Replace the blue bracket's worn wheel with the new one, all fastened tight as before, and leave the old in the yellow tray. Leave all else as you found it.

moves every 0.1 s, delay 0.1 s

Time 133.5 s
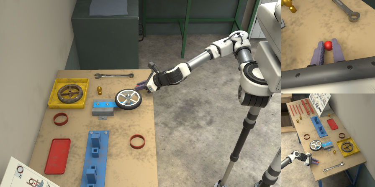C545 R498755517424559529535500594019e622699539

R499474497
R497462488500498500500e495468499
R493458477500497500500e489465499
R490459467500496500500e482467498
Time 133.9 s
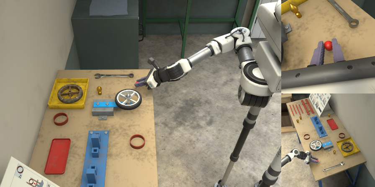C545 R498746515424559527534500594019e622692538

R489464461500496500500e475476497
R488469456500496500500e471479497
R487474454500496500500e466483496
R486479453500496500500e462486494
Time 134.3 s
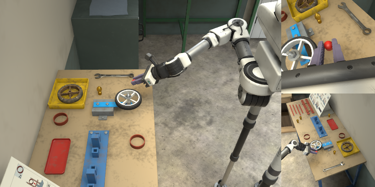C545 R494731500423559523529500596019e612681537

R487484455500497500500e462490494
R490493464500497500500e468495494
R493500476e477501496
R496502488e488501498
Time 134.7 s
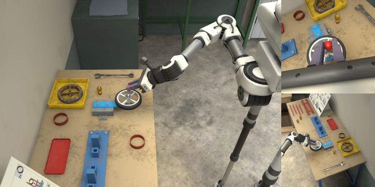C545 R489724482422559520524500597019e598676535

Re495502499
hold
hold
R500504501
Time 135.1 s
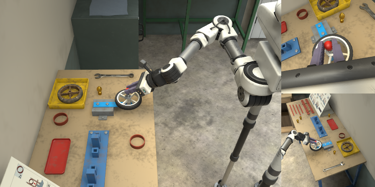C545 R488725479422559519524500597019e594677534

R500507500
R500508500
R500507500
R501505500
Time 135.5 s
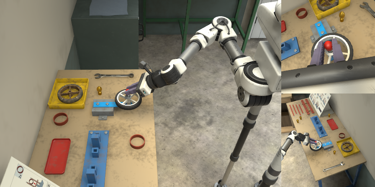C545 R488727479422559519524500597019e594679534

R500504500
hold
hold
R500502500
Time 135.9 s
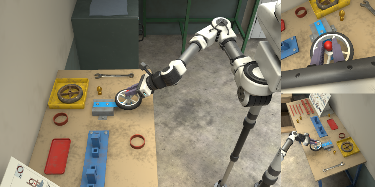C545 R488728479422559519524500597019e594680535

R500505500e499501500
R500507500e499501500
R500507500
hold
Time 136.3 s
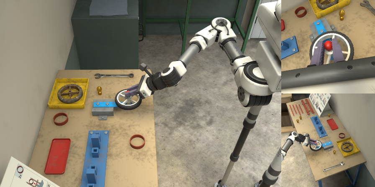C545 R488729479421558519524500597019e594680535

hold
hold
R499504500
R499502500
R499500500
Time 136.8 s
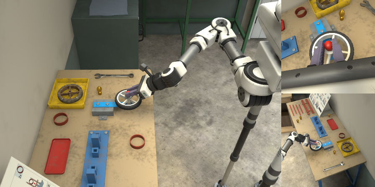C545 R488729479421558519524500597019e594680535

R500498500
hold
hold
R500498500500500501521
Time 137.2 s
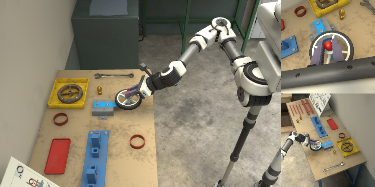C545 R488729479422559519524500597019e594680535

hold
hold
hold
hold
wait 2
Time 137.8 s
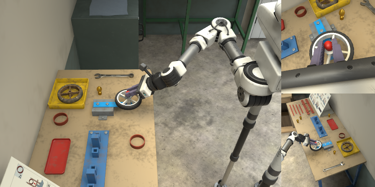C545 R488729479422559519524500597019e594680535

R500499500
hold
hold
hold
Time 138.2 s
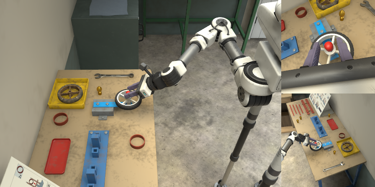C545 R488729479421559519524500597040e594680535

hold
R500491500
R501480500500500500530
R504469499e509477497
R507463498
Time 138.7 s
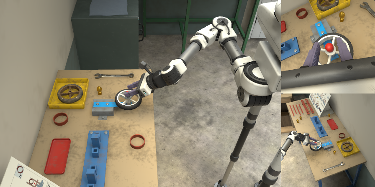C545 R488725479421559519524500597040e595678534

R510461497
R513464497
R511472497
R508480497e507496500
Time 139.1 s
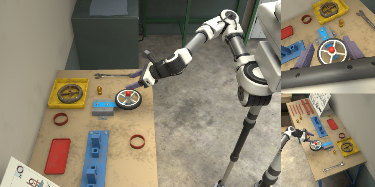C545 R492710479421559519524500597070e600668533

R504490498e502502501
Re501502501
hold
hold
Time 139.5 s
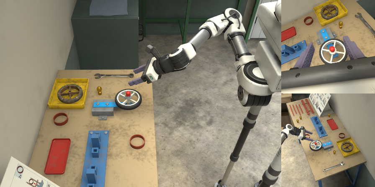C545 R494705478421559519524500597070e602667533

hold
hold
hold
hold
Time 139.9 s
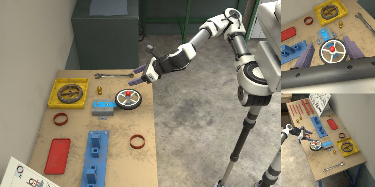C545 R494705478421558519524500597070e602667533

hold
hold
hold
hold
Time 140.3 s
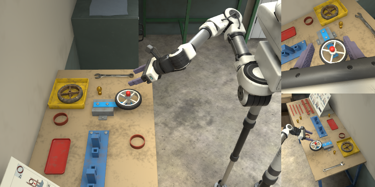C545 R494705478421558519524500597070e602667533

done
